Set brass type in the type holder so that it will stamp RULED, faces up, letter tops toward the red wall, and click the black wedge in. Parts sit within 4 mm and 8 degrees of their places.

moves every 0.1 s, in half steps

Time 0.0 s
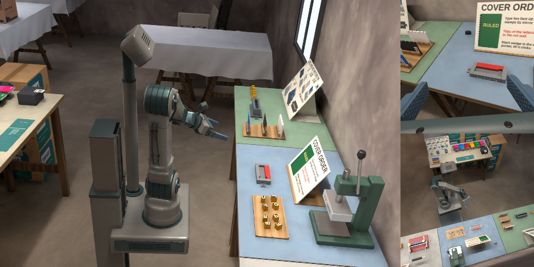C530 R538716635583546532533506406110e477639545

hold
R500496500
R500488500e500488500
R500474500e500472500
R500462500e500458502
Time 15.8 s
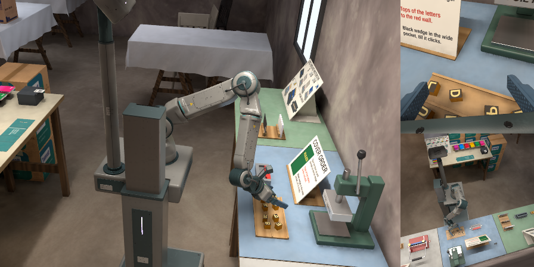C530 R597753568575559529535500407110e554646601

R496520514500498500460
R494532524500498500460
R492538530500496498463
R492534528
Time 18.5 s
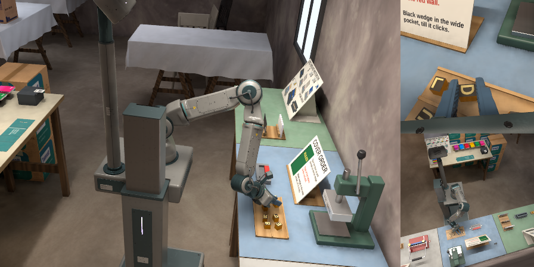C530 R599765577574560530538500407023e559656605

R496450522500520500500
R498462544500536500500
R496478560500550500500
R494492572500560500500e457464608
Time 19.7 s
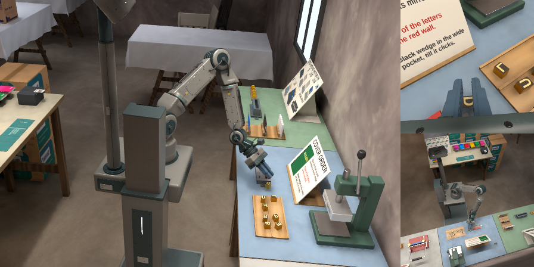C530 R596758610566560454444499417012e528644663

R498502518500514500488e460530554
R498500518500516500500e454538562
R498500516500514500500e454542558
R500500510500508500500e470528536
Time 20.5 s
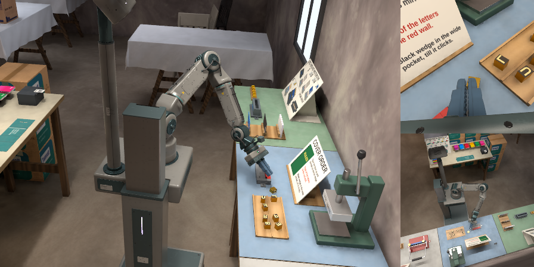C530 R596758613561560448435499424019e518652676

R506500494512504512500e508486488
R510500488520508522500
R510502484528510530500
R512504480534512536500e548458434
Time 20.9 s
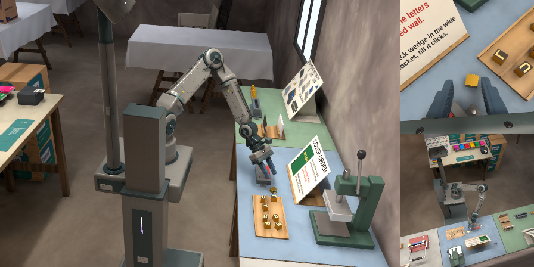C530 R598759611547576455431500427038e521648672

R514504478540514540500e561452410
R514504476540516542500e569454392
R514502478542514540500e571456376
R512504478544514538500e571468366
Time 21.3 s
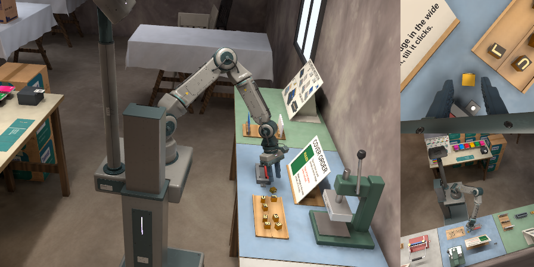C530 R600760606519595476424499435038e534639652

R512504480546514536500e567486370
R512506482546514536500e563506382
R510510484546512534500
R508518488548510534500
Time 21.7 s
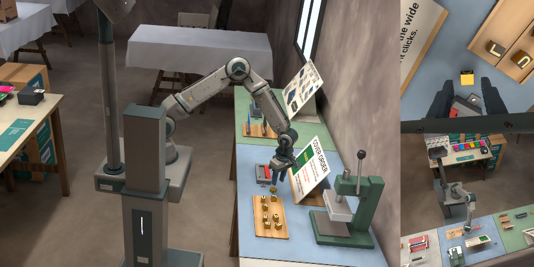C530 R602761603495600507418499442038e547640628

R506522492548508534500
R504526496546506530500
R502528500542504526500
R500524502532502518500
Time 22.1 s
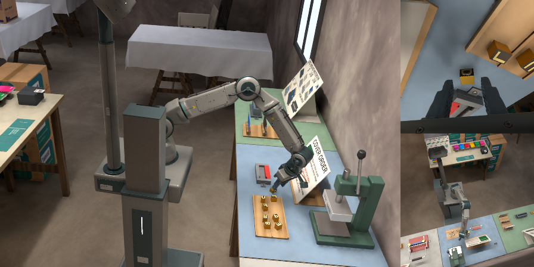C530 R603766602476590536416500445038e557652610

R500516502520500512500
R500508502510500506500
hold
R500500500502500500500
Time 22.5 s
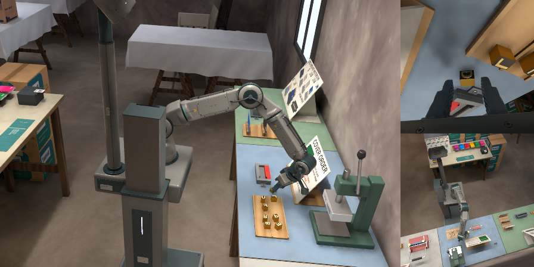C530 R603768602473587542416500445038e560657604

hold
hold
R496510508
R492520514
R490528516
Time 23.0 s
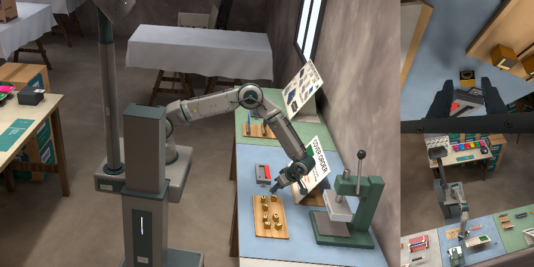C530 R602769603473586542416500445038e560658605

R492528512
R496526506500502500500
R498520502
R500512500
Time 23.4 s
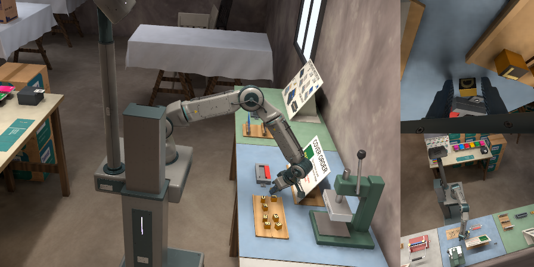C530 R601774605473586543416500446038e561660605

hold
hold
R500498500500500500474
hold
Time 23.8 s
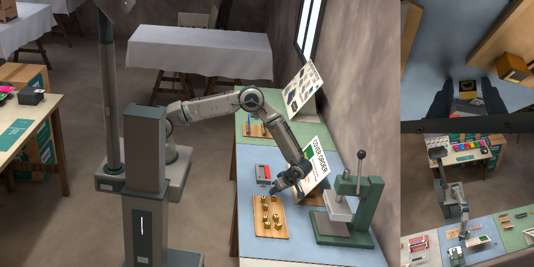C530 R601775605473586543416500446036e561661605

hold
hold
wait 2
R500482500e494488510
R498462502498500498500
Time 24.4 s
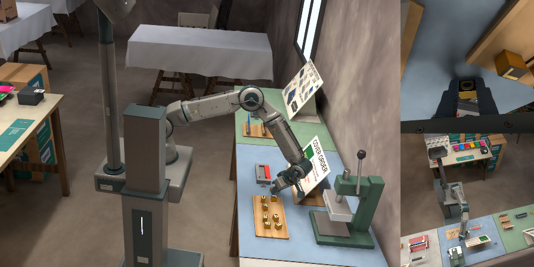C530 R601773605473587542416500446023e561660605

R498450510490504494500
R494450520480508488500
R492462536468516482500
R490474548456520476500
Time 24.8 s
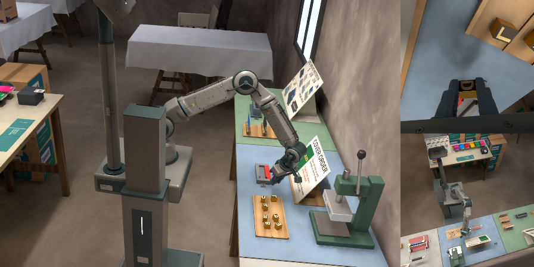C530 R600764610485594529412500453023e554647614

R488486554448524474500
R486492556444524476500
R486496556444524478500e423502666
R486496556442524480500e415538682
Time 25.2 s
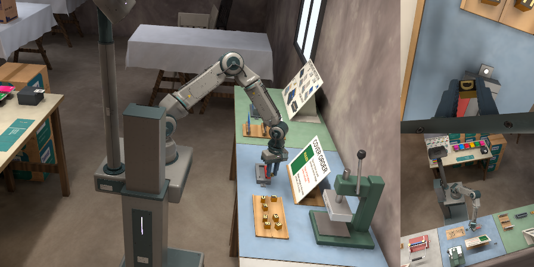C530 R598763620502600493405500468023e541640642

R486496558442524482500e407572685
R488496558440524484500
R490496558440524486500
R488496560438524488500
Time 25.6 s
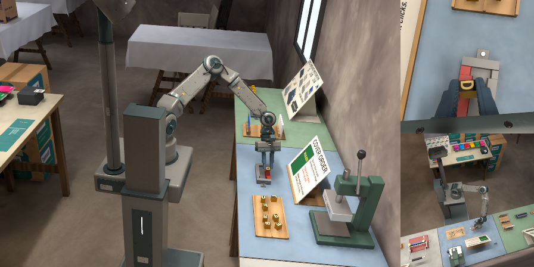C530 R595762632507588453401500485023e522658676

R488496560438524492500
R488496558438524494500
R488500554442524498500e480642528
R490502548450522500500
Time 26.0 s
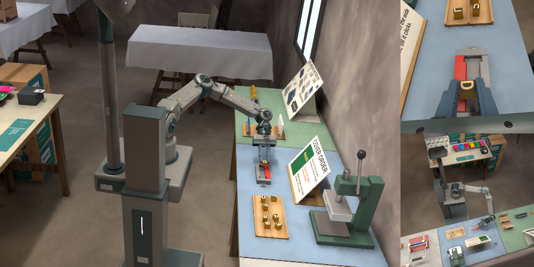C530 R593761643500562422400500501023e512686689

R492506534462516500500
R496508520476510500500
R496506508488506502500
R498502502496502502500
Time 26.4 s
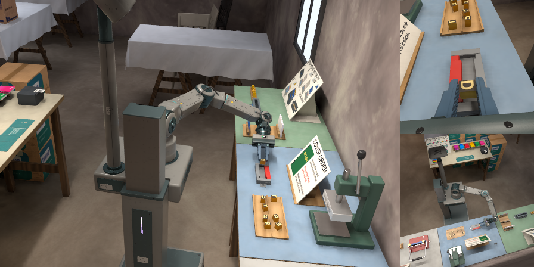C530 R592762647494550413400500507023e515699688

hold
hold
hold
R500502500
R498506498
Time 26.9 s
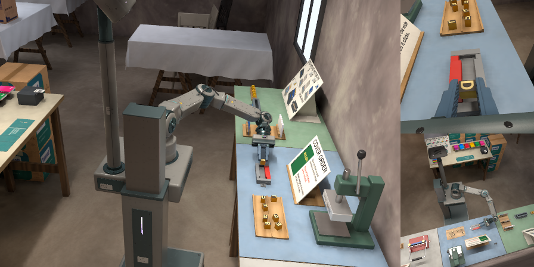C530 R592762647494550414400500507023e515699688

R498510496
R498510496500498500500
R498510496
R498510498
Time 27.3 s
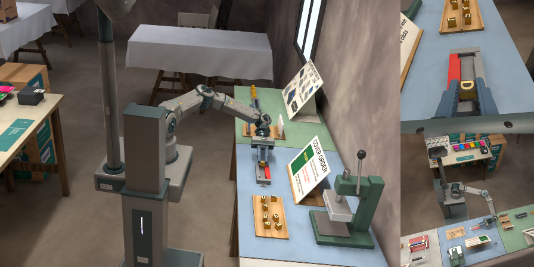C530 R592765646495550414400500506023e515700688

R498510498
R500510500
R500510500
R500510502
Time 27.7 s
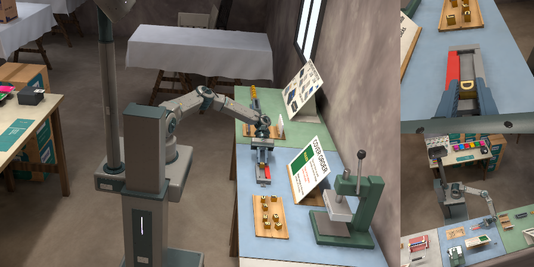C530 R592767646495550413400500506023e515701688

R500510504
R500510502
R500510500
hold
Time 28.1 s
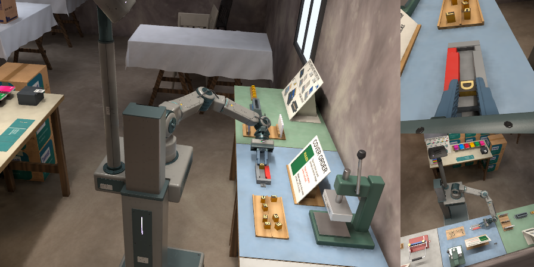C530 R592768647495550413400500506023e515702687

hold
R500500500
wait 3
R500500500500500500515
R500500500500500500509
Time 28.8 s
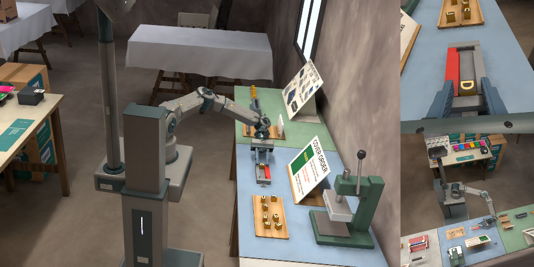C530 R592768647495550413400500506036e515702687

hold
hold
R500494502
R500480506
R500466500500498500500
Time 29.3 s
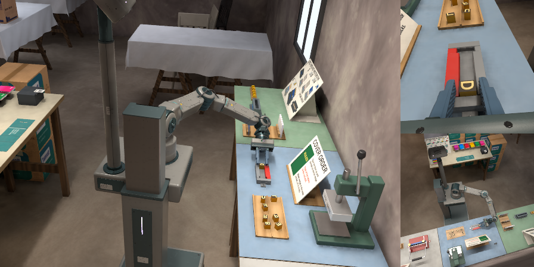C530 R592767647495550413400500506032e515701688

R502458476500492500500
R502464442502488500503
R501478412504484500500e474468514
R501492392504482500500e480476510
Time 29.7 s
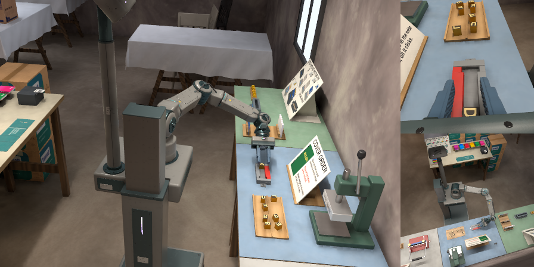C530 R592760637501551414400500499035e511694690

R503498386502480500500e488484506
R503500386502478500500e498484502
R503500384502478500500
R503500384504480500500
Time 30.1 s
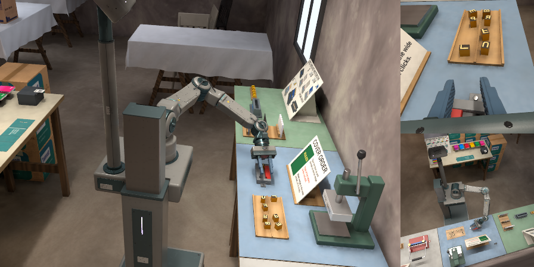C530 R593760614513553416401500485035e510690690

R503502384504480500500
R503500386504480500500e544472476
R503500384502480500500e552472470
R503500384502480500500e564468460
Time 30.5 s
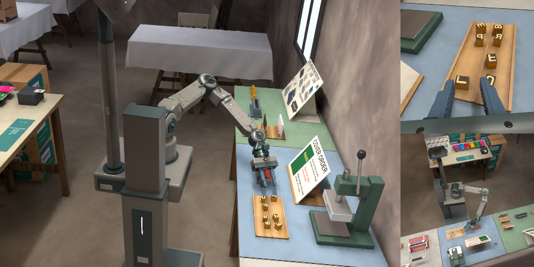C530 R593760591524555420404500471035e519684686

R503500384504480500500e572458450
R501500386504480502500
R501498386502480502500
R503500388502480502500
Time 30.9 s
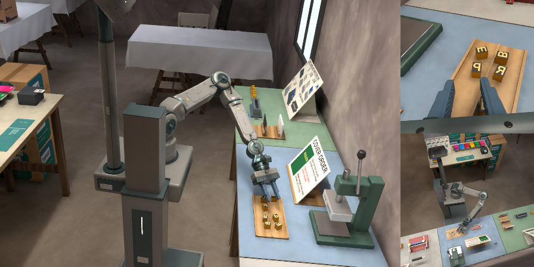C530 R593760568534557425409500458035e535676673

R505502394502482500500
R505506410502484500500
R506510436502490500500
R506510462502494500500
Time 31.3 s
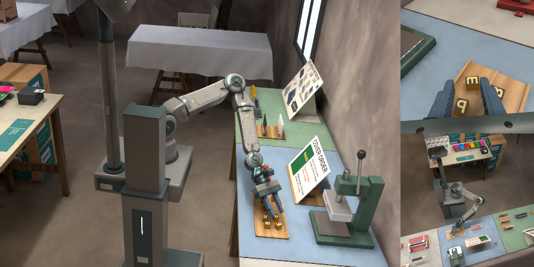C530 R594761550541558430414500449035e548671655

R506506484
hold
hold
R502508492500502500500
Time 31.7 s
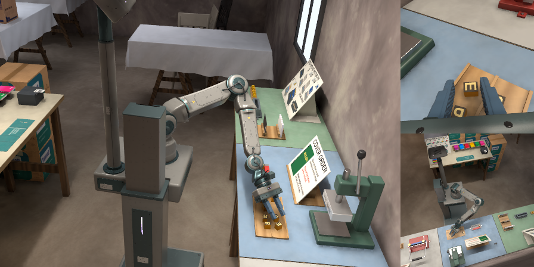C530 R595762548542559431415500448035e550671653

R504518484
R506526478500504500500
R506526480
R504524486
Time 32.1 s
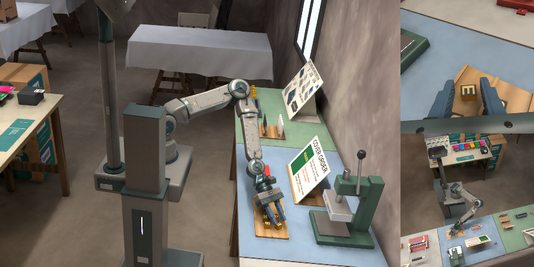C530 R596767544541559430413500450035e553675650

R504520492
R502512498
hold
hold
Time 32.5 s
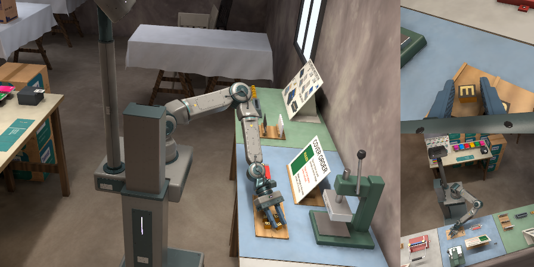C530 R596769543541559430413500450035e554678649

R500500500500500500477
hold
hold
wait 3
R500482500
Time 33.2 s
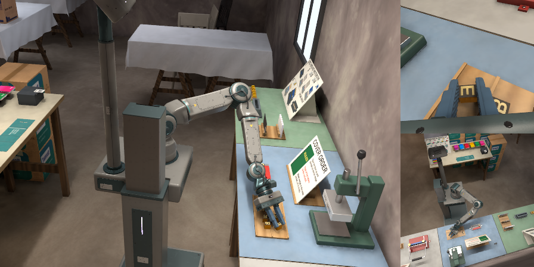C530 R596769543541559430413500450023e554678649

R500464504
R498448516500504500500
R496446536500508500500
R496460570498512500500
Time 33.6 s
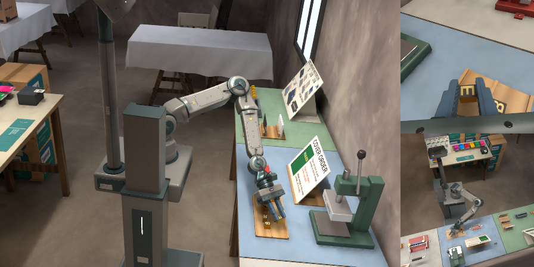C530 R596761546539559429412500452023e550670652

R495480596498516500500
R495494612500520500500
R495498616500520500500
R493500616500520500500
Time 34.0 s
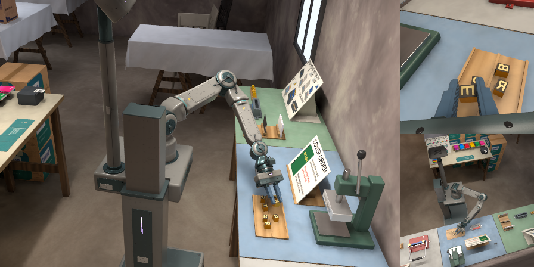C530 R595758567530559425407500463023e536673671

R493500618500520500500e422538572
R493502618500520502500
R495502618500520502500
R495500616500522500500
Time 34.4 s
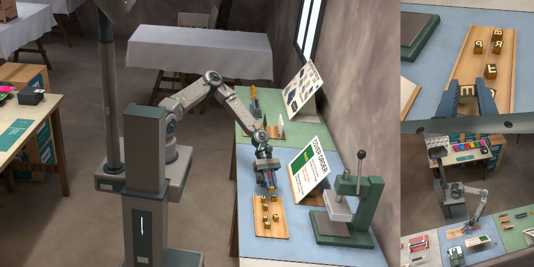C530 R594758591519558421403500476023e522680683

R495500616500522500500
R495500616500520500500e464524522
R495500616500520500500e470526518
R493500614500520500500e480524512
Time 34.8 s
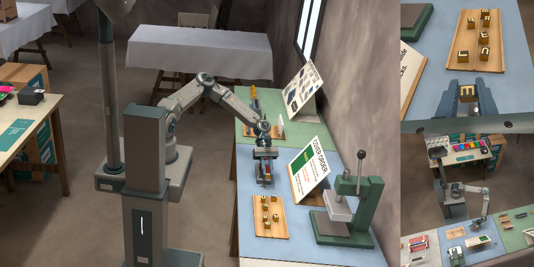C530 R593758614508558419400500490023e514685689

R495504612500520500500e496520504
R495512602500518502500e502524500
R497518586500516502500
R498528556500510500500
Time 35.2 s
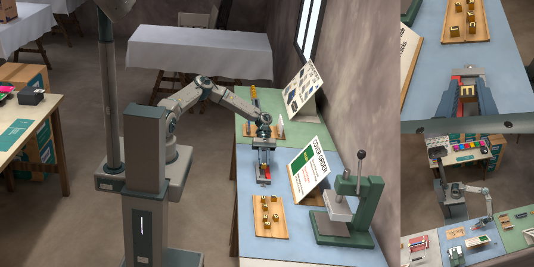C530 R591760636497558418400500503023e513689689

R500532528500506500500
R502524508
hold
R502500500
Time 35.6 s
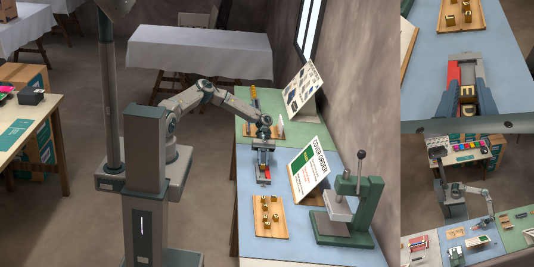C530 R592765639495558419400500505023e515693688

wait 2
R500500500
R500504502
R498508504
R500510502
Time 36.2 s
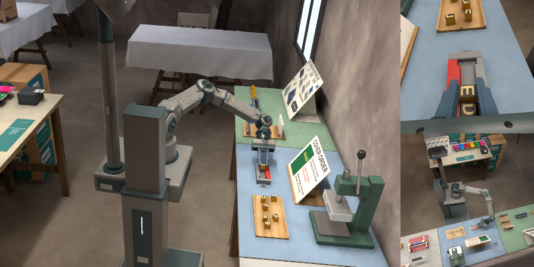C530 R591765640495558419400500505023e515693688

R500510502502500498500
R500512502
R500512504
R500512502
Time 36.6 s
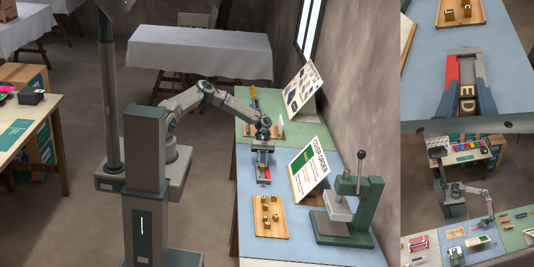C530 R591768640496559419400500505023e515694688

hold
hold
R500502500
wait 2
R500502500500500500514
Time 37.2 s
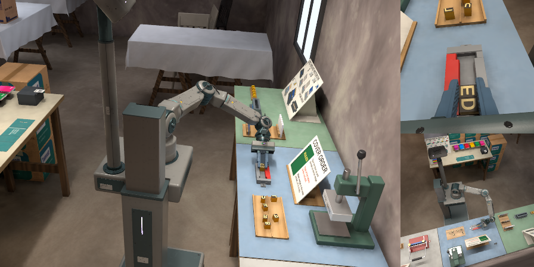C530 R592768640496558419400500505023e515695688

R500502500500500500509
hold
hold
R500492502
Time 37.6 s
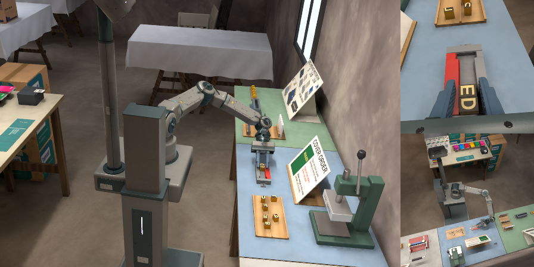C530 R592769640496558419400500505032e515695688

R500476506
R502462496
R504458474500498500500e494476504
R510466444502498500503
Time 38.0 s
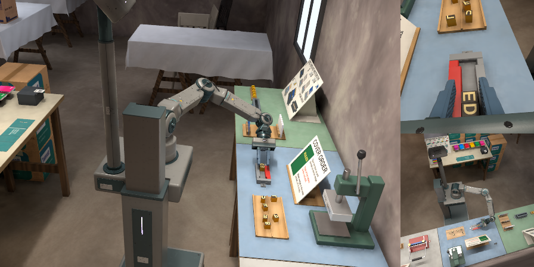C530 R592763639496558419400500505032e514691688

R512480416502496500500
R513494396
R513498390500496500500e524492486
R513500390500494500500e532498482
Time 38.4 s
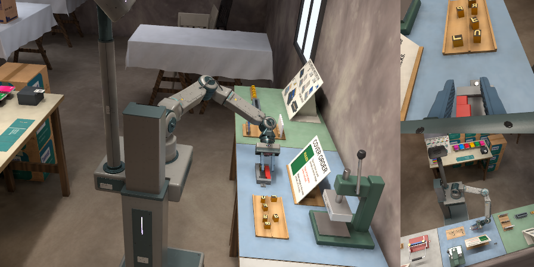C530 R594760620498559420400500503035e518687686

R513500392e536494478
R513500396502496500500e540488474
R513504402502496500500e542494472
R510508420
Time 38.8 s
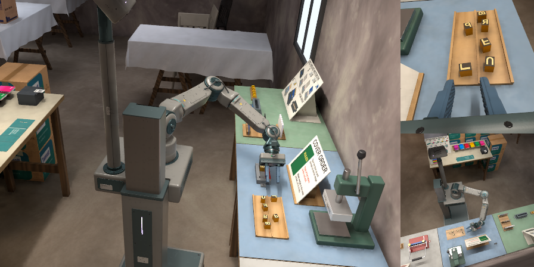C530 R597760599500560420400500500035e526686681

R506512444
R502512468500498498500
hold
hold
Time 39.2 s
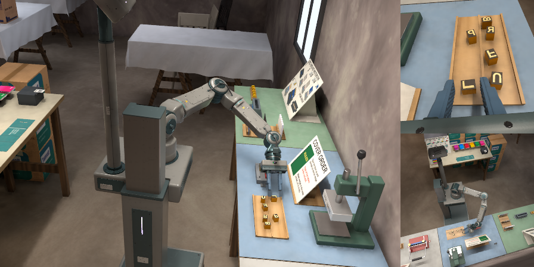C530 R598763591501560420400500499035e530686678

hold
hold
R500506492500498500500
R500514482500496502500
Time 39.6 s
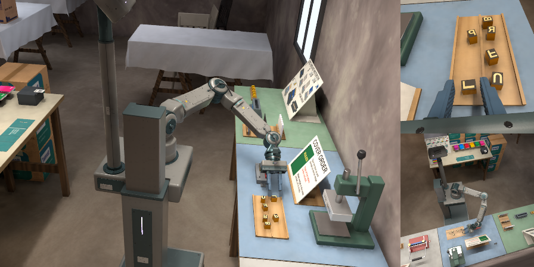C530 R598763590502560420400500498035e530686678

R500522476500496502500
R500526478500496500500
R500524486
R500520492500498500500
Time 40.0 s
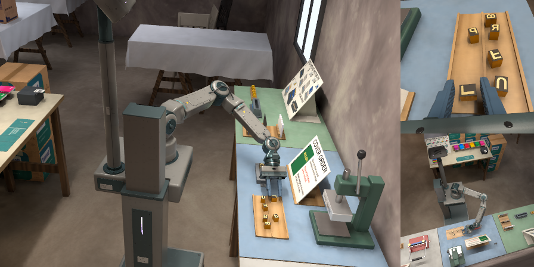C530 R598768586504560420400500496035e532689677

R500512496
R500506498
hold
R500500500500500500477
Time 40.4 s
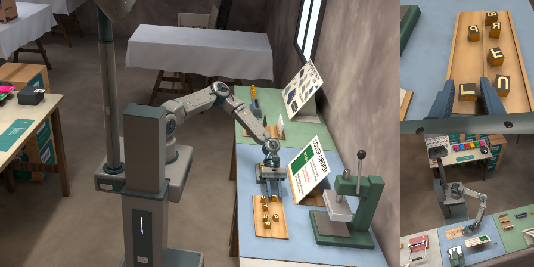C530 R598769586504560420400500495030e533690676

hold
hold
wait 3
R500482500
R500462502500498500500
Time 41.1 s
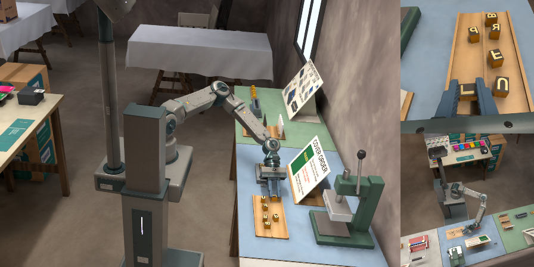C530 R598767586504560420400500495023e533689676

R500450508500488500500e480464514
R498452514500476500500
R496464524500458500500
R496480532500446498500
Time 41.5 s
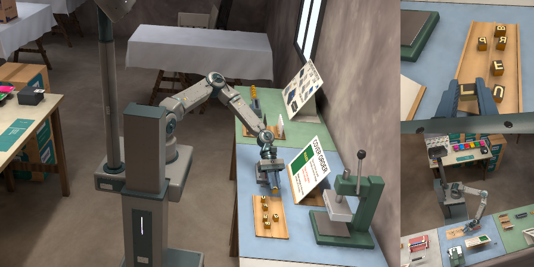C530 R597759589520561423403500474023e527680680

R498490536498438498500
R498494538498436500500
R498496538498436500500
R498498538500436500500
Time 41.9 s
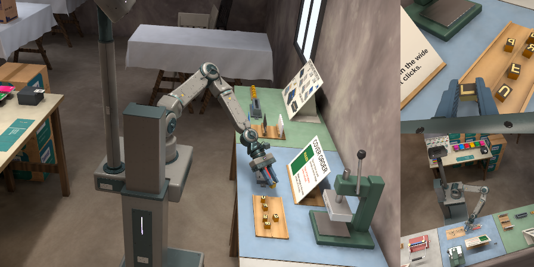C530 R597758597552560439424499435023e519670683

R498500538500436500500
R498500538500436500500e514462478
R498500538500436500500
R496498540500436500500
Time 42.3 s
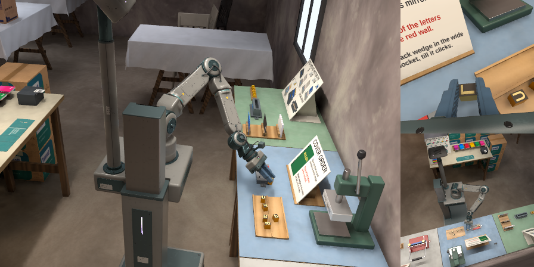C530 R597758605573560467459499409023e520662680

R496498540500436500500
R498500540502436498500
R498500538502436498500
R498500538500436500500e548524470
